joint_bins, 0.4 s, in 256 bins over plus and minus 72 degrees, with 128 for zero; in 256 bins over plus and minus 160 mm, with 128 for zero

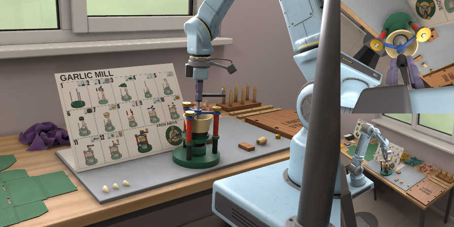R joints 0 22 7 120 -16 44 -62, 471 45 980, -1 0 -100, 87 -49 -1, 19. Torso joints 533. Base. Camera -412 693 1252, 81 -50 -29, -52 -85 1

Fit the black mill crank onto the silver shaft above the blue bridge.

128 129 128 128 128 126 129 32 128 128 128 128
